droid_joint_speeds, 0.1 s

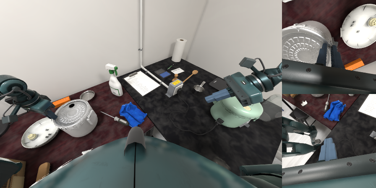R joints 85 97 -83 122 -49 67 -63, 336 -287 296, 11 70 -71, 99 -17 -1, 0. L joints 38 85 -47 112 -98 83 -169, 362 428 166, 0 1 -100, 26 97 1, 12. Torso joints 410. Base. Head -2 47. Camera 109 -4 587, 68 -3 -74, -4 -100 0

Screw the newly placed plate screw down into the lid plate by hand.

[0.00, 0.00, 0.00, 0.00, 0.00, 0.00, -0.01, 0.97, -0.01, 0.00, 0.01, 0.00, 0.01, -0.01, 0.35, 0.83, 0.000, 0.000, 0.000, 0.00, 0.00, 0.00]
